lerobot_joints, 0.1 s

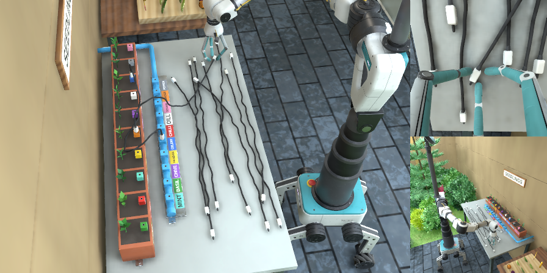R joints 87 66 -104 92 87 -71 48, 560 -481 812, 0 0 -100, 94 -35 0, 27, tips 0 -20 199, 17 10 200, -18 10 199. Torso joints 358. Base. Camera 602 1166 2294, 0 -62 -78, -100 0 0
{"j1.pos": 86.5, "j2.pos": 66.2, "j3.pos": -103.8, "j4.pos": 92.3, "j5.pos": 86.7, "j6.pos": -71.2, "j7.pos": 47.6, "grip.pos": 16, "thumb_x.pos": 0.0, "thumb_y.pos": -20.4, "thumb_z.pos": 199.5, "index_x.pos": 17.0, "index_y.pos": 9.9, "index_z.pos": 199.5, "middle_x.pos": -17.7, "middle_y.pos": 9.9, "middle_z.pos": 199.5, "t1.pos": 357.7, "forward.pos": 0.0, "left.pos": 0.0, "turn_left.pos": 0.0}

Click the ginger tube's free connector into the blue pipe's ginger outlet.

{"j1.pos": 86.6, "j2.pos": 66.3, "j3.pos": -103.7, "j4.pos": 92.5, "j5.pos": 86.8, "j6.pos": -71.4, "j7.pos": 47.6, "grip.pos": 16, "thumb_x.pos": 0.0, "thumb_y.pos": -19.9, "thumb_z.pos": 198.8, "index_x.pos": 17.0, "index_y.pos": 10.2, "index_z.pos": 200.1, "middle_x.pos": -16.7, "middle_y.pos": 10.0, "middle_z.pos": 199.5, "t1.pos": 357.6, "forward.pos": 0.0, "left.pos": -0.1, "turn_left.pos": 0.0}
